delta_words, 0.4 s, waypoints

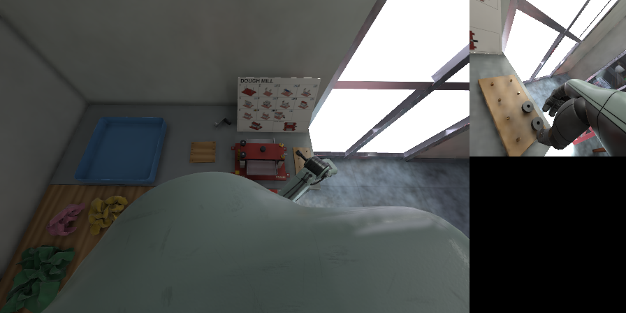R 402 843 335, 0 100 0, 91 0 42, 38, tips 20 28 149, 30 84 150, 8 84 150, -13 48 79. Base. Camera 1699, 0 89 45, 100 0 0

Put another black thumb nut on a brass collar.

R left 5 down 22 away 5 close 1t500500500i500501500m500500500r500500500
